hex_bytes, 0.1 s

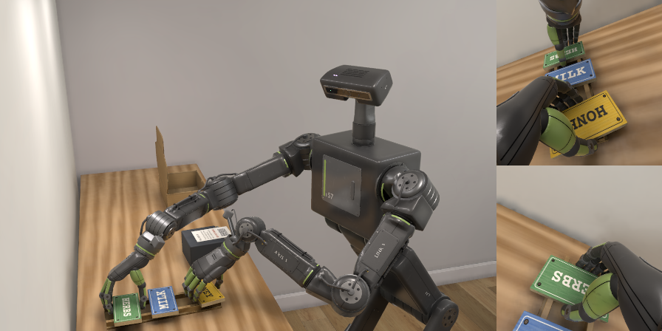R -326 807 1263, 5 96 -29, -97 -3 -25, 63, tips 15 7 125, 21 85 126, 4 84 126, -12 84 122, -27 86 109. L -133 805 1344, -15 96 25, 90 3 42, 63, tips 15 -6 125, 21 -85 126, 4 -84 125, -13 -83 122, -27 -86 109. Base. Camera 840, -1 32 95, 100 2 0

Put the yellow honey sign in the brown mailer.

8008008008008008008028037DA8028008638028008207F57FF8147F48008008008018047FE8008008007FD80383D8008007A08028007E67F57FF850800800800800800800800
